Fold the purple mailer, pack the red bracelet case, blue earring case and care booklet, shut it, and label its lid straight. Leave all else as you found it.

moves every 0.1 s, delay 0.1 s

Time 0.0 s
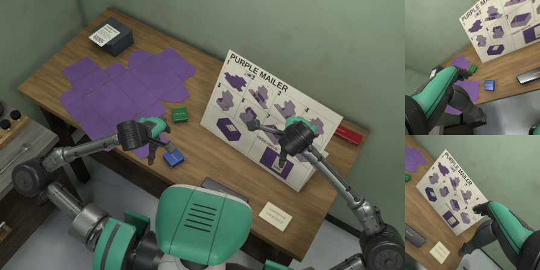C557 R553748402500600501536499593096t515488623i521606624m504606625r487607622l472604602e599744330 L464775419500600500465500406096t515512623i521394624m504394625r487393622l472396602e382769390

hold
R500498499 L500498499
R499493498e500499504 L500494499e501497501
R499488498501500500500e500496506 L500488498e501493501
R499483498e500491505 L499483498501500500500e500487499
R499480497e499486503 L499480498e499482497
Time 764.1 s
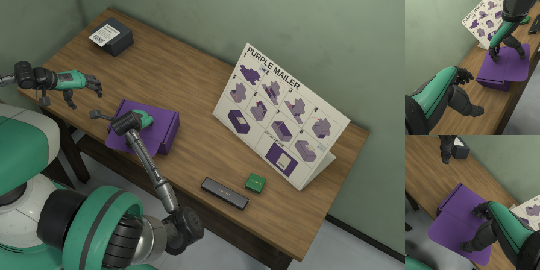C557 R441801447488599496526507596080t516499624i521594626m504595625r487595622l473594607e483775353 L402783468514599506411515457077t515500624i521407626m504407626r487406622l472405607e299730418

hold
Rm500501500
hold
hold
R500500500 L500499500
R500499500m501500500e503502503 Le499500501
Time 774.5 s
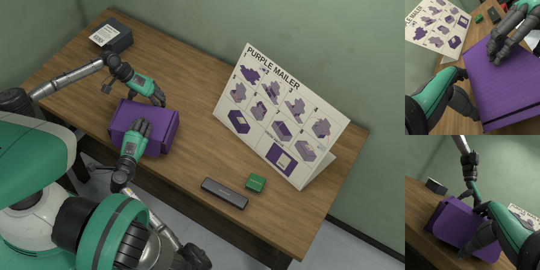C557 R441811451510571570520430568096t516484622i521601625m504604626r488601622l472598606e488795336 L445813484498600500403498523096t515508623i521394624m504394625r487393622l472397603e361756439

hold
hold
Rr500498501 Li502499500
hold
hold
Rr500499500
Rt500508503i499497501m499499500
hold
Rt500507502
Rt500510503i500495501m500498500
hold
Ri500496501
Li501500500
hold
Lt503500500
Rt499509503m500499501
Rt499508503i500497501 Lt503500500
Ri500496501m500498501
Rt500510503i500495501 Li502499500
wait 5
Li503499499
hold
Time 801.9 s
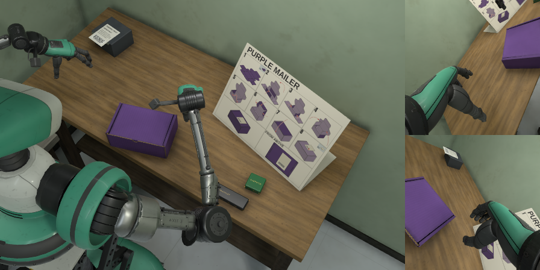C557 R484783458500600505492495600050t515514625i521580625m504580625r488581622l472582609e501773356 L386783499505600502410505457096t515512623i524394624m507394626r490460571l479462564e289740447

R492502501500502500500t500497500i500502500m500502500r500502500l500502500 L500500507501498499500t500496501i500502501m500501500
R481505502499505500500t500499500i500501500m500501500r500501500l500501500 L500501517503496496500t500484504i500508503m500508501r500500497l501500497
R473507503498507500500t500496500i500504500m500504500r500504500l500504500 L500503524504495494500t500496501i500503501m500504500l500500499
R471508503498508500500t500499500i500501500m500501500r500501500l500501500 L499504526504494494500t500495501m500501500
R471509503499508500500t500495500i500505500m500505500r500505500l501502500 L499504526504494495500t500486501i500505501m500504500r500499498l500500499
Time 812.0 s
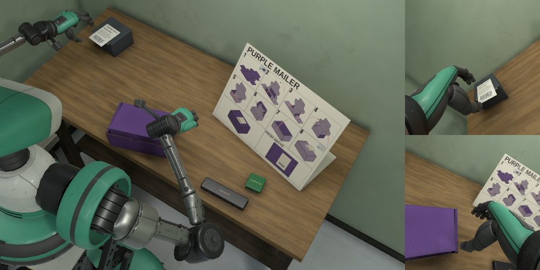C557 R476795448485597519568496573079t515500624i521594625m504594625r487595622l473595607e496779346 L387789551533587538443550434056t515489624i523418625m506418625r490460566l479461560e302752455

R500507493501508504500t500495500i500504500m500504500r500504499l499504498
R499508493501508504500t500496500i500504500m500504500r500504500
R498510493502509504500t500496500i500504500m500505500r500505500l500503499
R496513493502509504500t500496500i500504500m500505500r500505500l500503499
R493519492503508505500t500497499i500503499m500504500r500504500l500503499
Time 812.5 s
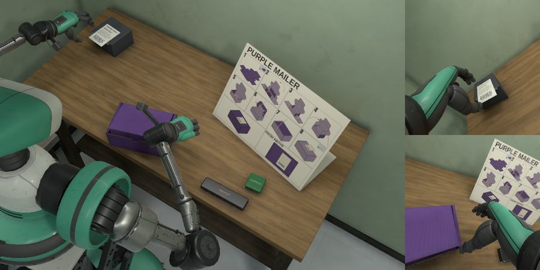C557 R476799445482595525579499561094t515492624i521602625m504601625r487602622l472601604e493782342 L387789551533587538443550434056t515489624i523418625m506418625r490460566l479461560e302752455

R487524493505506506500
R481528496507503506500
R479525500507501505500t500499500
R480518505506500504500i500504499
R484510509504500503500e491507503
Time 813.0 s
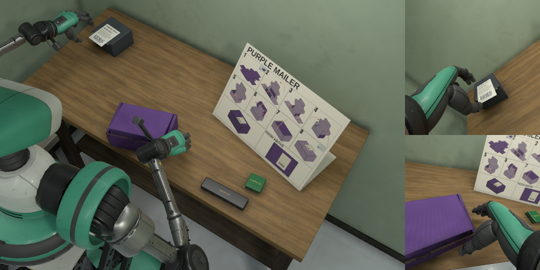C557 R467812444475590536583502556096t515489623i521600626m503604625r487605622l472603603e486787333 L387789551533587538443550434056t515489624i523418625m506418625r490460566l479461560e302752455

R488505511502500502500e494507509
R494502509
R497501504
R499500501
hold
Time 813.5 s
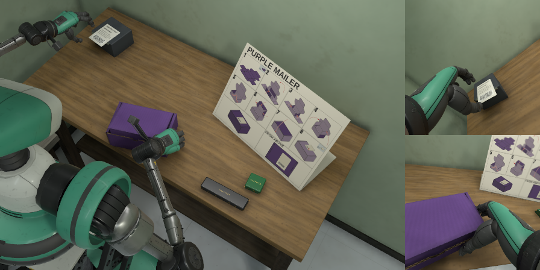C557 R463814448472588538583502556096t515489623i521604625m503604625r487605622l472603603e483790336 L387789551533587538443550434056t515489624i523418625m506418625r490460566l479461560e302752455

hold
R496500508500503500500
R492500516500505500500
R489500521500506500500
R489500521500506500500t501501500
R489499520500507500500
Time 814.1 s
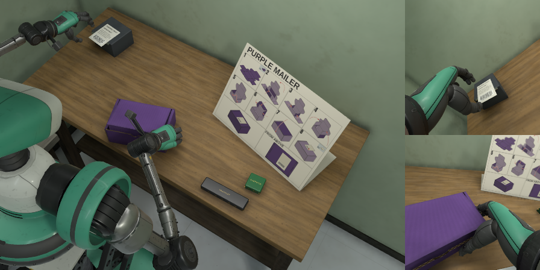C557 R460814453474588540586502551096t514489623i521604625m503604625r487605622l472603603e478794343 L387789551533587538443550434056t515489624i523418625m506418625r490460566l479461560e302752455

R490499519500507499500
R490499519500506499500
R489500519500506500500
R489499520500506500500t501500500
R489499520500506500500e487501525
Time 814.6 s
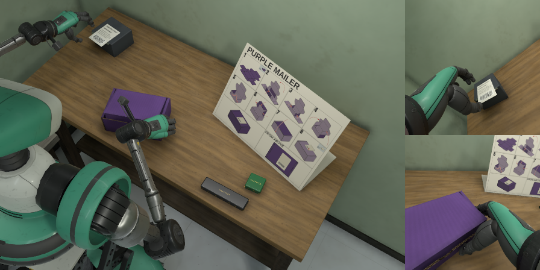C557 R454814464480588542592502540096t515490623i521604625m503604625r487605622l472603603e469799356 L387789551533587538443550434056t515489624i523418625m506418625r490460566l479461560e302752455

R489499520500506500500t502500500
R489500519500506500500
R489500519500507500500e491497525
R490500518501506500500e498493525
R494499512t501500499e501495516
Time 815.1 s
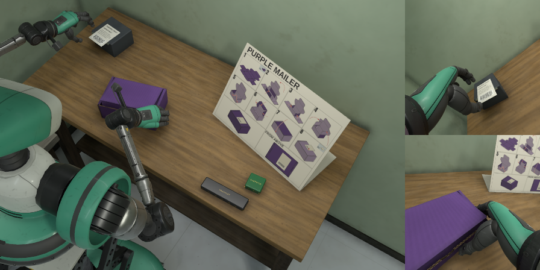C557 R449814475484588544596502529096t515490623i521604625m503604625r487605622l472603603e462798370 L387789551533587538443550434056t515489624i523418625m506418625r490460566l479461560e302752455

R498499504500501500500e500498506
Rt499499500
Rt501500501
Rt499500501
R501500498
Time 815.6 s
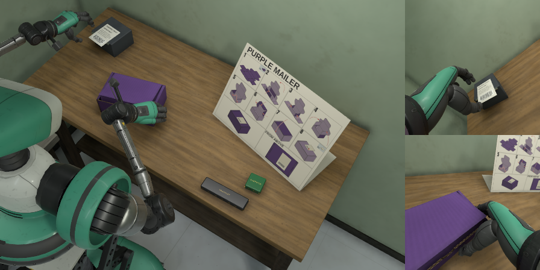C557 R447814478486588545596502526096t516489623i521604625m503604625r487605622l472603603e462797374 L387789551533587538443550434056t515489624i523418625m506418625r490460566l479461560e302752455

R504496491
R508488484499499500500
R511472485497494499500
R513458491496489498500t500502501i500498501m501498500r500497500
R510460497495487496500t500508502i500496501l500499501e518488511
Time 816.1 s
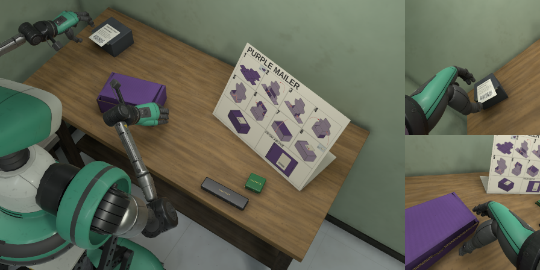C557 R450808473485589543595502530096t515489624i521604625m503604625r487605622l472603603e466797371 L387789551533587538443550434056t515489624i523418625m506418625r490460566l479461560e302752455

R506470500496488495500t500501501i500498501l501500500e516488512
R503481502497489495500t500503501i500499500r500497500l500497502
R501488503498490495500t500513502i500494501m500496500r500495500l500495503
R499492503499491496500t500501500i500499500m500498500r500498500l500499501
R498494503499492496500t500499499i500497500m500495500r500495500l500497502
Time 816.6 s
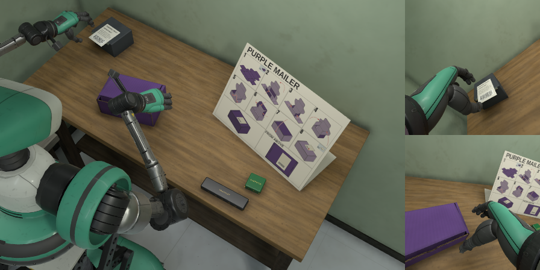C557 R453794472485593534587497549087t515498626i521599626m504601625r487600622l472600605e473792376 L387789551533587538443550434056t515489624i523418625m506418625r490460566l479461560e302752455

R499494503499492496500t500497498i500498499m500495500l500497502
R499495504499492495500t500501499r500495500
R498495504500492495500t500503500i500497500m500495500r500496500l500496502
R498496503500492496500t500505500i500495500m500495500r500495500l500499501
R498496503499492496500m500495500r500496500l500496502
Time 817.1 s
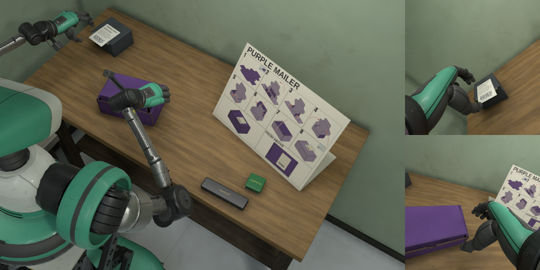C557 R452791474488595530578490562081t515499624i521595625m504594625r487593622l472595607e476789378 L387789551533587538443550434056t515489624i523418625m506418625r490460566l479461560e302752455

R498496503499492496500t500504500i500496500m500495500r500495500l500496502
R498497503500492496500t500504500i500496500m500495500l500495501
R498497504500493496500t500504500i500496500m499495500r500495500l500495501
R498497504500493496500t500504500i500496500m499496500l500497500
R498497503499492496500t500504500i500496500m500495500r500495500l499501499
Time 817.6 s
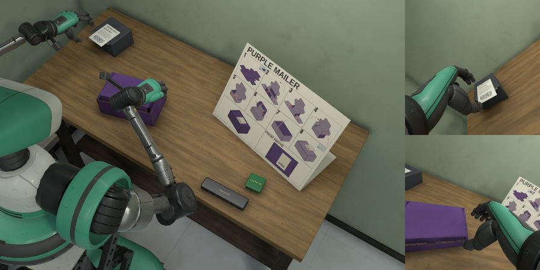C557 R451789476491596527567485573066t515506625i521587626m504586625r487586621l473585610e478787379 L387789551533587538443550434056t515489624i523418625m506418625r490460566l479461560e302752455

R498497503499492496500t500504500i500496500m500496500l499503498
R498497504500493496500t500504500i500496500m500495500r500495500l499500498
R497498503500493496500t500504500i500495500m500496500l499498498
R497497503500492496500t500504500i500495500m500495500r500495500l499501499
R498497503500492495500t500504500i500495500l499509499
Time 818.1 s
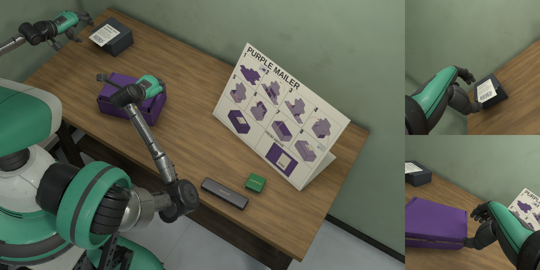C557 R450788477495597525555481581053t515512625i521581626m504579625r488579622l473581610e480785380 L387789551533587538443550434056t515489624i523418625m506418625r490460566l479461560e302752455

R498497504500493495500t500504500i500495500m500495500r500495500
R498498504499493496500t500504500i500495500e506493503
R498498503499492496500t500505500i500494500m500495500r500495500
R498497503500492496500t500505500
R497497503500493496500t500505500i500495500m500495500r500495500
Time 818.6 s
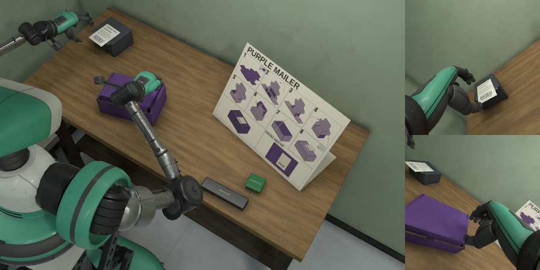C557 R449787479500597524541478588039t515518625i521572626m504572625r488572622l472590609e483782381 L387789551533587538443550434056t515489624i523418625m506418625r490460566l479461560e302752455

R497497503500493496500t500504500
R498497503499492496500t500504500i500495500m500495500r500495500
R498498503499492496500t500505500
R498498503500493496500t500505500
R499498502t500503499i500498499l500499500
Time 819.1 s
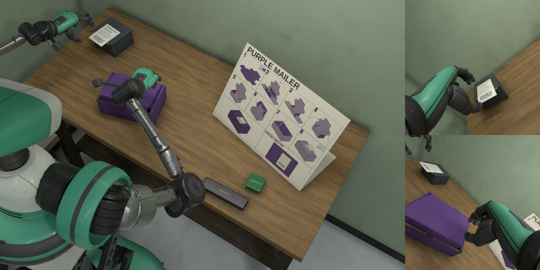C557 R448786481504597523527477593025t515525625i521565626m504565625r488566622l472590609e484780382 L387789551533587538443550434056t515489624i523418625m506418625r490460566l479461560e302752455

Rt500510497i500494498m500497499l500498500
Rt499501500i501500500m500500499l500497500
Rt500503499i500499500m500499499l500492500
R497501501499500500500t500496501i500501501m500499501r500498500l500497500
R485505507495501501500t500499500m500501500r500497500l500494500
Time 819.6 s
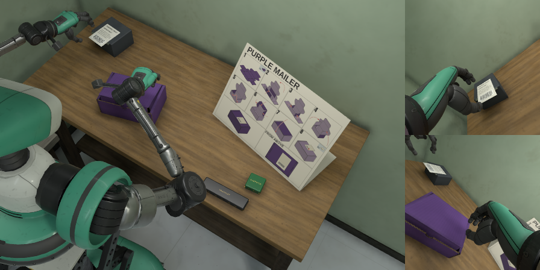C557 R448785482506597524523476594017t515531624i521562625m504563624r488565622l472585609e485780383 L387789551533587538443550434056t515489624i523418625m506418625r490460566l479461560e302752455

R472509513491503503500t501511497i500495498m500498499r500495500l500491500
R464511516489505503500t500499501i500498500m500498500r500498500l500498500
R466513515489505503500t500500502i500498501m500497501r500497500l500496500
R476518510493503502500t499498502m500497501l500492500
R488523504497501501500t500503500l500488500
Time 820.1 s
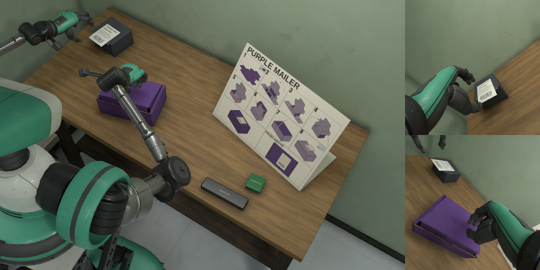C557 R434790487502600508529492595013t515532624i521560625m504561625r488560622l472578609e472779396 L387789552533587538443550434056t515489624i523418625m506418625r490460566l479461560e302752455

R496523500t501510497i500494498m500497499l500487500
R499519498500500500500t500502500i500499500m500499500l500499500
R499516497i500501500l500495500e503504495
R499514498t499496502
R500509499t499496501
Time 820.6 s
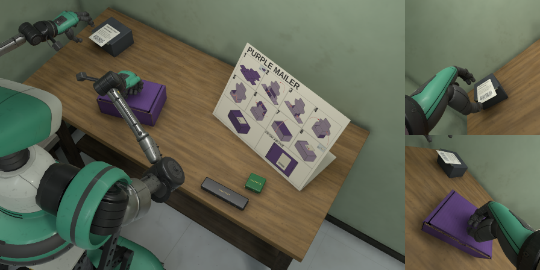C557 R431801488502600505531495595005t515538624i521557625m504558625r488559622l472565609e469781395 L387789551533587538443550434056t515489624i523418625m506418625r490460566l479461560e302752455

hold
hold
Rt499496501
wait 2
R501491499t499495501
R502480499m500501500r500501500l500501500
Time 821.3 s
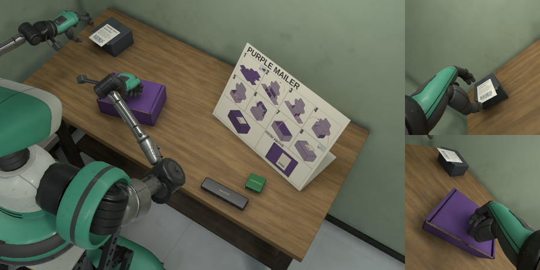C557 R431803488501600505531495595007t515537624i521558625m504558625r488559622l472561609e470782394 L387789551533587538443550434056t515489624i523418625m506418625r490460566l479461560e302752455

R508470498500498500500t500499500
R516468496500495500500i500502500m500502500r500502500l500502500
R529476493501490500500
R540486491501486500500t500499499i500503500m500502500r500502500l500502500
R546491490501484500500
